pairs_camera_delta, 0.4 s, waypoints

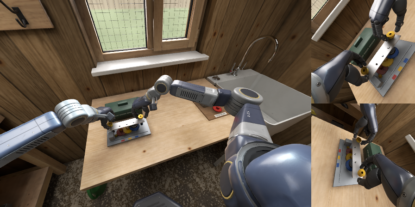R -80 69 601, 0 73 69, -99 -11 12, 29, tips 14 25 124, 24 70 126, 5 68 126, -10 41 58, -22 41 52. L -236 104 563, 0 73 69, -9 69 -72, 30, tips 13 -23 124, 23 -67 125, 6 -68 125, -10 -41 58, -22 -40 52. Base. Head -18 43. Camera 555, 0 -72 -69

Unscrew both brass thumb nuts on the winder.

R: position x=+0 y=+0 z=+0 rotation rx=-0.2 ry=+26.9 rz=+25.4 grip=+6 thumb thumb_x=+1 thumb_y=-3 thumb_z=+0 index index_x=+0 index_y=+2 index_z=+0 middle middle_x=+1 middle_y=+4 middle_z=-1 ring ring_x=+0 ring_y=-1 ring_z=+7 little little_x=+1 little_y=-1 little_z=+6 | L: position x=-1 y=+0 z=+1 rotation rx=-0.1 ry=+25.8 rz=+24.2 grip=+6 thumb thumb_x=+1 thumb_y=+1 thumb_z=+0 index index_x=+0 index_y=-4 index_z=+0 middle middle_x=+0 middle_y=-4 middle_z=+0 ring ring_x=+0 ring_y=+0 ring_z=+5 little little_x=+0 little_y=+1 little_z=+7 | base forward=+0 left=-1 turn_left=+0.0 | head pan=+0.2 tilt=+0.0
